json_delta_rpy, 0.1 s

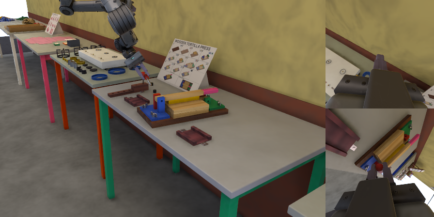R 272 -316 983, 34 -57 -75, 80 -24 55, 21. L 534 409 1262, 80 43 -42, 48 -88 0, 0. Base. Camera -356 -1653 1407, 44 81 -38, 88 -48 0

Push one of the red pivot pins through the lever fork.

{"right": {"position": {"x": -1.1, "y": -6.8, "z": -16.2}, "rotation": {"roll": -2.1, "pitch": 0.4, "yaw": 1.2}, "grip": 0.00}}
